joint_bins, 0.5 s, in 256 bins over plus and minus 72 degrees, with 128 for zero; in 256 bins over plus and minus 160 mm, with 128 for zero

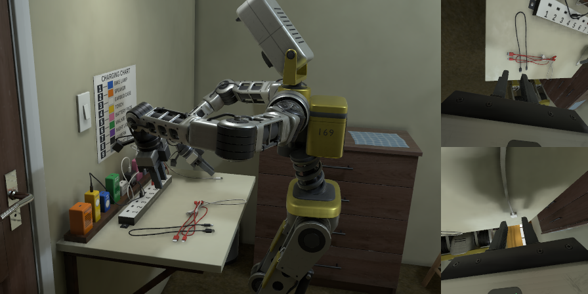R joints 86 28 -128 69 119 -98 17, 364 -267 38, -71 -21 -67, 28 -96 1, 31. L joints 109 77 -107 106 115 -86 27, 375 315 212, -11 -34 -93, 0 -94 35, 26. Torso joints 427. Base. Camera -22 1434 672, 19 -94 -29, -98 -21 3

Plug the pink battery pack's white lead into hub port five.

127 130 128 130 127 130 129 55 128 128 128 128 128 128 128 60 128 128 128 128
